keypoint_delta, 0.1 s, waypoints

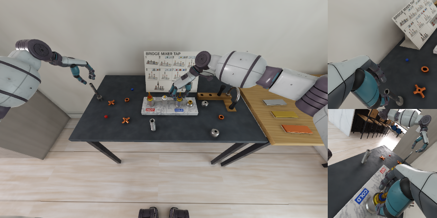R 106 516 516, 0 100 -1, -99 0 -17, 40, tips 21 29 153, 33 89 154, 9 89 154. L -491 432 590, 0 100 0, -38 0 -93, 34, tips 21 -31 153, 34 -85 155, 9 -85 154. Base. Head 1 52. Camera 1408, 0 78 62, 100 0 0

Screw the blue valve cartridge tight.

R498500501497500500508501503t500504500i500495500m500495500 L500501499498500498501499506t500500500i500501500m500501500 B500500500
